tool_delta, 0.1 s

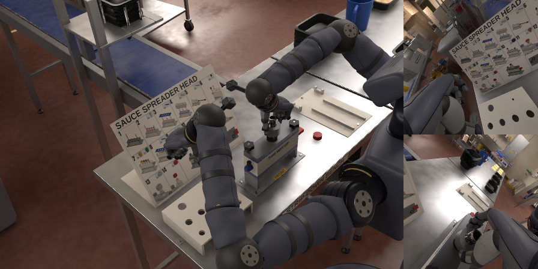R 137 877 1026, -1 100 1, 60 0 80, 46, tips 16 14 124, 24 75 125, 7 76 125, -10 43 56, -22 42 51. L -112 823 845, 0 100 0, 79 0 -61, 29, tips 16 -16 107, 16 -78 108, 6 -43 74, -10 -40 66, -22 -39 60. Base. Camera 1070, -6 66 75, 100 9 0

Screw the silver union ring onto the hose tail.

R499500502500500496505t500498500i500504500m500504500r500499500l501499500 L500500500500500500501t500501500i500500500m499499500r500500500l500500499 B500500500
